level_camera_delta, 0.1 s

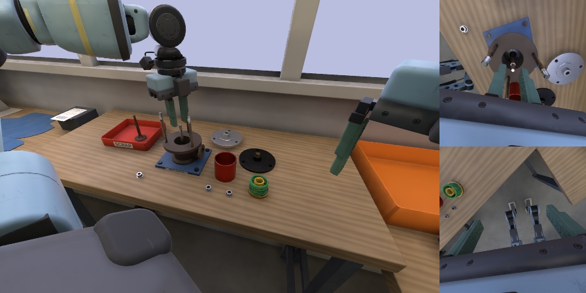R 196 150 128, 0 100 0, 70 0 -71, 110. L -110 219 430, 0 100 0, 71 0 70, 24. Camera 357, 0 58 81, 100 0 0

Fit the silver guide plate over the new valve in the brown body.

R500500500 L505464503500500500500
